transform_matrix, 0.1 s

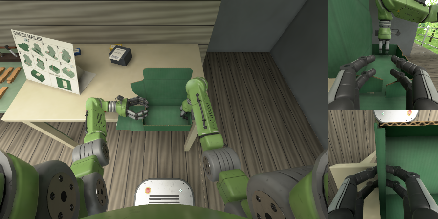R 495 -137 822, 1 0 -100, 0 100 0, 4, tips 19 -11 143, 18 9 142, -18 9 142, -18 -11 142. L 496 97 895, 1 -99 -14, -100 -1 1, 34, tips 18 25 146, 18 -25 146, -18 -25 146, -18 25 147. Base. Head 0 59. Camera 97 1 1552, 51 0 -86, 0 -100 0
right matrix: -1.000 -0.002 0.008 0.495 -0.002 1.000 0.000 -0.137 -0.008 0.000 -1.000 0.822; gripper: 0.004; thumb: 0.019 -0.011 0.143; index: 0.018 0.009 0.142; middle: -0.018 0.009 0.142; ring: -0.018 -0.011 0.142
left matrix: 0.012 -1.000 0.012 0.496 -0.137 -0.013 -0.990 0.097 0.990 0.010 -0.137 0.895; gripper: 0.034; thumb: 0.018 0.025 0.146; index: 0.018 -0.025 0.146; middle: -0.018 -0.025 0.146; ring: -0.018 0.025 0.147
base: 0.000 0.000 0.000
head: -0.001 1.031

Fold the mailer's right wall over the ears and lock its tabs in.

right matrix: -1.000 -0.003 0.000 0.495 -0.003 1.000 -0.001 -0.138 0.000 -0.001 -1.000 0.817; gripper: 0.000; thumb: 0.019 -0.004 0.140; index: 0.018 -0.006 0.136; middle: -0.018 -0.006 0.136; ring: -0.018 0.005 0.136
left matrix: 0.020 -1.000 0.010 0.496 -0.136 -0.012 -0.991 0.096 0.991 0.019 -0.136 0.891; middle: -0.018 -0.026 0.146; ring: -0.018 0.027 0.147
